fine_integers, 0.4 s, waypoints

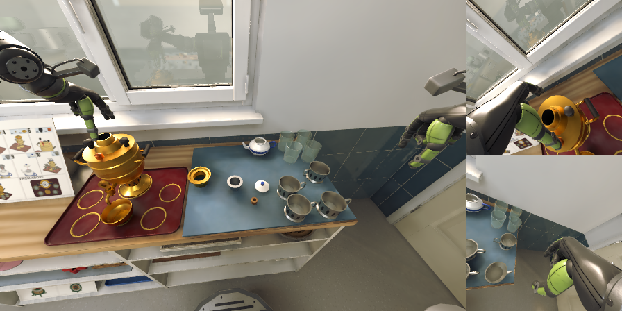R 340 -441 303, -1 -1 -100, 88 -48 0, 38, tips 15 10 124, 15 84 125, 6 43 74, -10 40 66, -22 39 60. L 549 335 295, 0 1 -100, -99 -14 0, 96, tips 15 12 123, 23 -106 124, 6 -106 126, -10 -40 66, -21 -39 60. Base. Head -6 42. Camera 103 -9 545, 74 -7 -67, -10 -100 0
34027,-44134,30299,27023,15947,-156,3790,1545,1044,12402,1516,8352,12524,635,4317,7444,-989,4042,6606,-2158,3931,5981,54899,33519,29469,-23636,20568,67,9600,1467,1163,12317,2336,-10590,12423,637,-10615,12573,-1029,-4011,6584,-2116,-3891,5990,0,0,0,-989,7352

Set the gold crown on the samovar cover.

34067,-44145,30263,27023,15948,-168,3813,1543,1054,12403,1545,8323,12524,636,4318,7455,-992,4049,6558,-2137,3932,5993,54421,18844,21790,-21948,22471,82,9600,1469,1234,12301,2328,-10585,12427,631,-10659,12576,-994,-3989,6547,-2125,-3934,5933,2,7,1,-989,7353
